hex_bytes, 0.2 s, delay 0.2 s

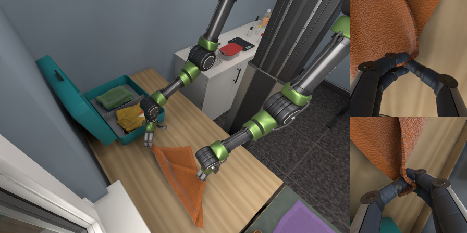R -112 853 503, -10 79 -61, -13 -61 -78, 0, tips 0 -5 144, 12 1 147, -12 2 146. L 173 888 349, -15 98 -11, 81 18 56, 0, tips 0 4 142, 12 -7 144, -12 -6 145. Base. Camera 942, 3 77 64, 100 -3 0

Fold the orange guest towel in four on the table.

80C8177978397C7840FFF8008008008008008008008008007E777575189280A776FFF800800800800800800800800800800800800
